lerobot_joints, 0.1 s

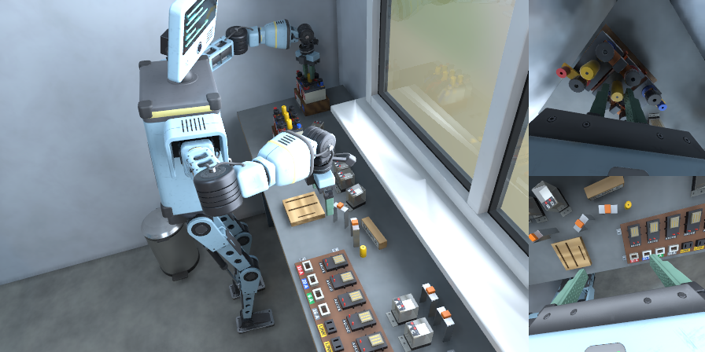R joints 1 109 8 119 106 -81 30, 333 -436 251, 0 1 -100, 0 -100 -1, 110. L joints 104 45 -107 54 -79 82 -143, 570 457 161, 0 0 -100, 50 -87 0, 28. Torso joints 512. Base. Camera 96 -1275 1113, 7 76 -65, 96 -22 -15
{"right_j1.pos": 0.7, "right_j2.pos": 108.5, "right_j3.pos": 8.2, "right_j4.pos": 118.8, "right_j5.pos": 106.5, "right_j6.pos": -80.6, "right_j7.pos": 30.1, "right_grip.pos": 100, "left_j1.pos": 104.1, "left_j2.pos": 45.1, "left_j3.pos": -107.0, "left_j4.pos": 53.9, "left_j5.pos": -79.1, "left_j6.pos": 81.6, "left_j7.pos": -142.7, "left_grip.pos": 26, "t1.pos": 512.2, "forward.pos": 0.0, "left.pos": 0.0, "turn_left.pos": 0.0}

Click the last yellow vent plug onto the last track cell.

{"right_j1.pos": 0.6, "right_j2.pos": 108.6, "right_j3.pos": 8.2, "right_j4.pos": 118.8, "right_j5.pos": 106.5, "right_j6.pos": -80.5, "right_j7.pos": 30.1, "right_grip.pos": 100, "left_j1.pos": 104.4, "left_j2.pos": 45.0, "left_j3.pos": -107.0, "left_j4.pos": 53.8, "left_j5.pos": -79.1, "left_j6.pos": 82.0, "left_j7.pos": -142.8, "left_grip.pos": 26, "t1.pos": 512.2, "forward.pos": 0.0, "left.pos": -0.2, "turn_left.pos": 0.0}
